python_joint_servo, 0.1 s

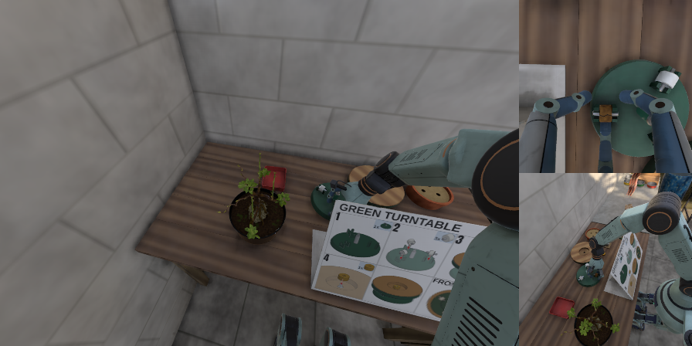R joints 4 26 103 28 47 1, 461 51 47, -2 34 -94, 90 -41 -17, 49, tips 0 -32 146, 28 16 146, -29 17 146. Torso joints 198. Base. Camera 52 231 644, 64 17 -75, 26 -96 0
arm.servo_j([0.069, 0.450, 1.805, 0.497, 0.816, 0.020])
arm.gripper.move(0.049)
arm.move_thumb(0.000, -0.032, 0.146)
arm.move_index(0.028, 0.016, 0.146)
arm.move_middle(-0.029, 0.017, 0.146)
torso.move(0.198)
base.move(0.000, 0.000, 0.000)

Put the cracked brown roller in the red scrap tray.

arm.gripper.move(0.044)
arm.move_thumb(0.000, -0.027, 0.146)
arm.move_index(0.024, 0.014, 0.147)
arm.move_middle(-0.030, 0.017, 0.146)
